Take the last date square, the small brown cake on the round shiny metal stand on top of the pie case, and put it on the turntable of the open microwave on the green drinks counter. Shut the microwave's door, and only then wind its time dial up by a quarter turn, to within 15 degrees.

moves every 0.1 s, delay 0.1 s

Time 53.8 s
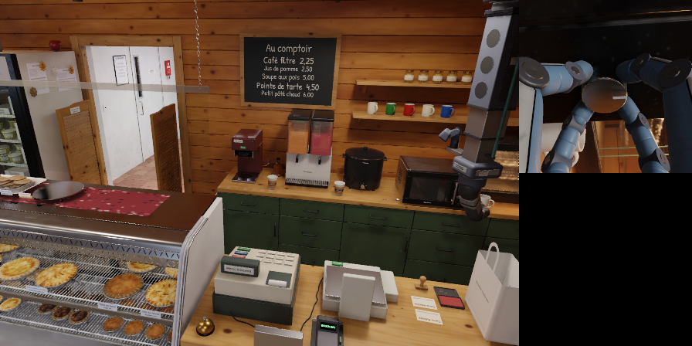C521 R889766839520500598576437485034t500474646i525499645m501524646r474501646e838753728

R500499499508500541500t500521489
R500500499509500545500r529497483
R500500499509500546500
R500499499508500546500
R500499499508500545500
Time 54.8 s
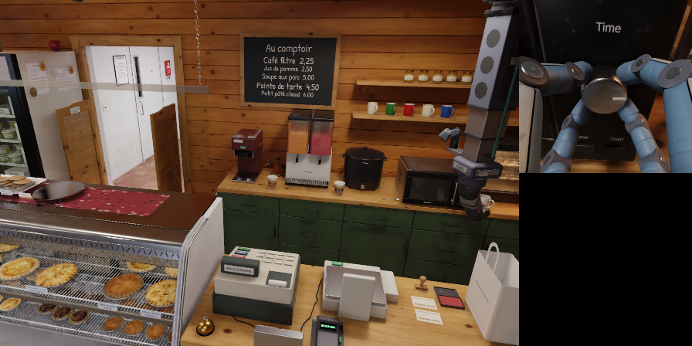C521 R889766839520500598571569485034t500475645i524500645m500524646r474500646e838753728

hold
R499499497t500516492i479500489m498477488r524497488
R499499496t500506498i493500497m499492497r509499497
R499499495t500499500i501500500m500499500r500500501
R498499492m501500500r500500499
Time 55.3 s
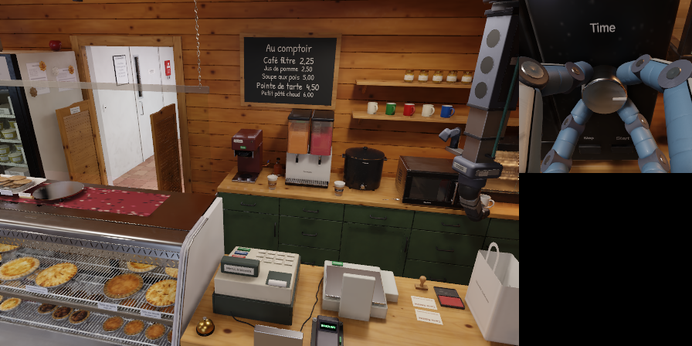C521 R889766838520500598568572486035t500475645i524500645m499525646r473501646e837754728

R497500485t500499500m500500499r500500499
R495500478t500499500i501500500m500500499r500500499
R492499468t500497500i503500500m500502499r498500499
R488497460t500492501i509500501m500509501r493500501
R484493456t500488501i512500501m500512501r490499501
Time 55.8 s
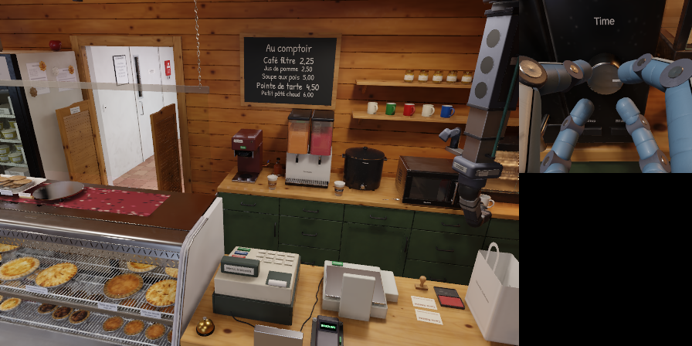C521 R887766829520500598568572486038t500473646i526500645m500527646r472501646e833762719

R482489458t500487501i514500501m500514501r487499501
R484490466t500487500i514500501m500513500r487499500
R487492476t500488500i514500500m500513500r487500500
R493495488t500488500i513500500m500513500r487500500
R498498496t500488500i513500500m500513500r488500500
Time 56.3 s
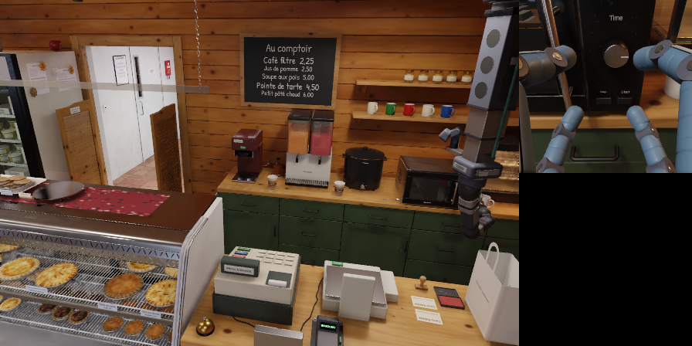C521 R879762809520500598568572486074t500454647i544500647m500544647r456500647e822772705

Rt500490500i511500500m500511500r489500500
Rt500494500
hold
hold
hold
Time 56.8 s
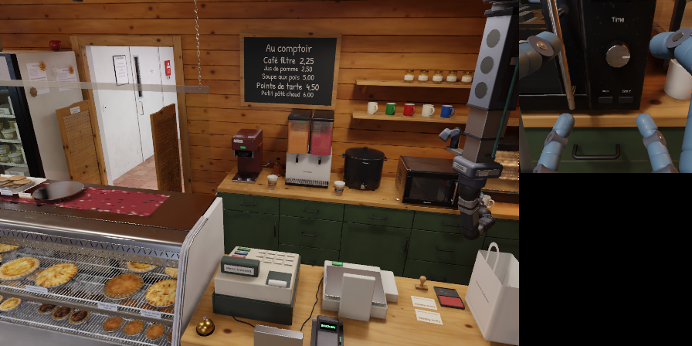C521 R878761808520500598568572486101t500441647i558500646m500558647r442500647e821772705

hold
hold
hold
hold
hold
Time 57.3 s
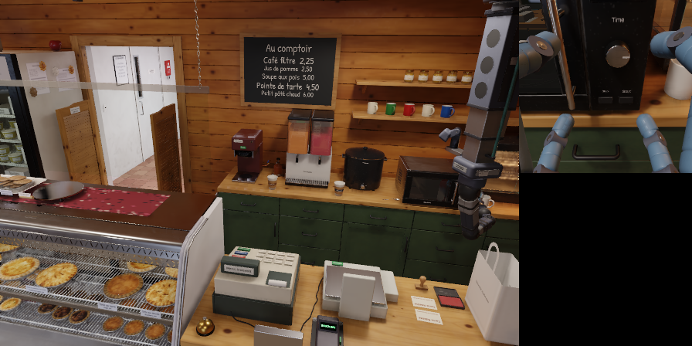C521 R878761808520500598568572486101t500441647i558500646m500559647r441500647e821772705

hold
hold
hold
hold
hold
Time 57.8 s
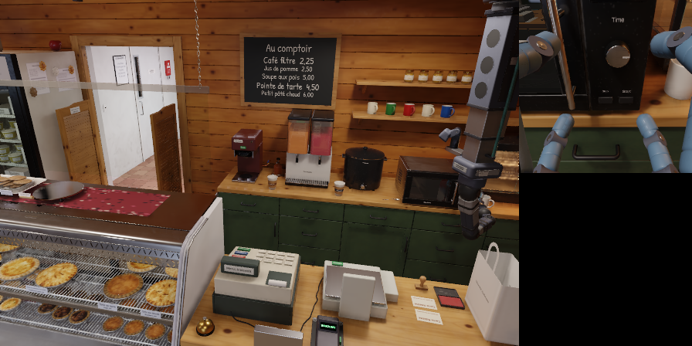C521 R878761808520500598568572486101t500441647i558500646m500559647r441500647e821772705

done
